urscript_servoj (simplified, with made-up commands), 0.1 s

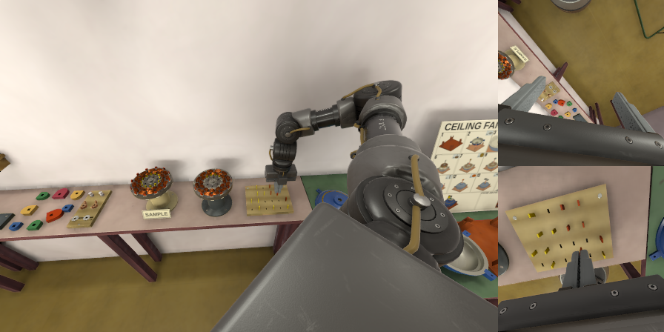R joints 95 76 -120 113 -66 -8 -13, 371 -503 92, 0 0 -100, -67 -74 -1, 2. L joints 138 11 -137 68 -81 56 130, 583 245 498, 0 0 -100, 0 100 0, 110. Torso joints 792. Base. Head -46 43. Camera 107 -60 693, 51 -53 -68, -72 -69 0
right: servoj([1.6620, 1.3182, -2.0883, 1.9642, -1.1579, -0.1386, -0.2217])
right: rq_move(251)
left: servoj([2.4166, 0.1867, -2.3995, 1.1800, -1.4186, 0.9802, 2.2741])
left: rq_move(0)
set_torso([0.792])
set_base([0.000, 0.000, 0.0000])
set_head([-0.8042, 0.7517])

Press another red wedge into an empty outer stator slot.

right: servoj([1.7483, 1.2508, -2.0212, 2.0017, -1.2910, -0.0637, -0.1041])
right: rq_move(255)
left: servoj([2.4149, 0.1851, -2.4025, 1.1759, -1.4180, 0.9823, 2.2712])
set_base([0.000, 0.000, -0.0002])
